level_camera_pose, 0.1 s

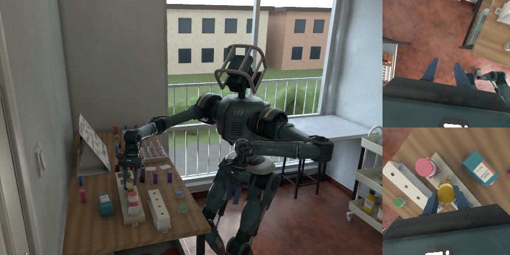R -275 706 1299, -5 97 -22, -98 0 22, 37. L 167 656 1079, -16 97 -21, -39 13 91, 40. Base. Camera 853, 0 32 95, 100 -1 0
R431676575495597478402500522037 L542664520484597479461513591040 B500500500

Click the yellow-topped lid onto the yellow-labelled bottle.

R431679575495597478402500522024
